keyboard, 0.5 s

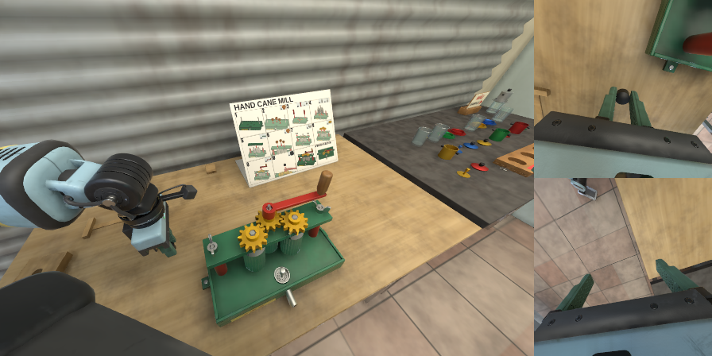R 440 164 158, 0 100 -1, -23 1 97, 110. L -230 401 213, 0 100 1, 40 1 -92, 23. Base. Head 17 41. Camera 472, 0 66 75, 100 0 0

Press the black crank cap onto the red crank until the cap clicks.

L> d84 r101 w8 q1 x23
